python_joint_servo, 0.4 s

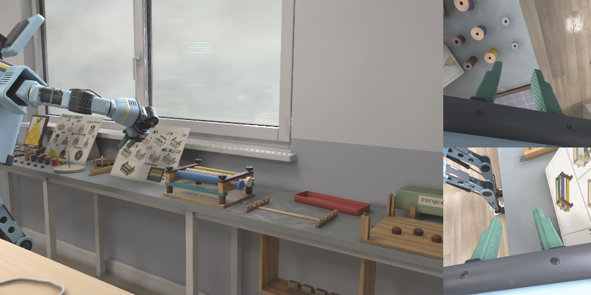R joints 69 83 -62 67 132 -97 73, 366 -546 945, -8 72 -69, 99 0 -11, 45. L joints 115 83 -97 134 -92 88 -73, 334 361 978, 1 1 -100, -83 56 0, 42. Torso joints 458. Base. Camera -1073 -2116 1274, 81 57 -16, 58 -82 1
right.servo_j([1.202, 1.444, -1.080, 1.168, 2.309, -1.688, 1.270])
right.gripper.move(0.045)
left.servo_j([2.004, 1.448, -1.695, 2.339, -1.602, 1.535, -1.271])
left.gripper.move(0.042)
torso.move(0.458)
base.move(0.000, 0.000, 0.000)

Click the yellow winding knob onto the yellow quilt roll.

right.servo_j([1.186, 1.460, -1.074, 1.304, 2.285, -1.606, 1.261])
right.gripper.move(0.052)
